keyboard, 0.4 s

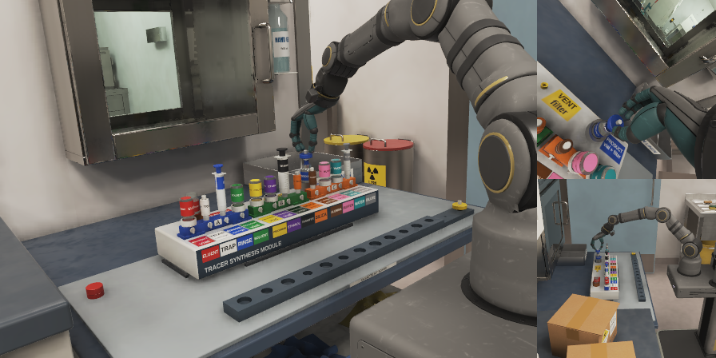R 71 198 1053, 0 100 0, -61 0 79, 22, tips 13 22 104, 20 55 105, 5 59 105. Base. Camera 1145, -2 25 97, 100 7 0

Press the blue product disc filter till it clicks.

> f1 x10 thumb 0 0 1 index 0 -2 1 middle 0 -3 1
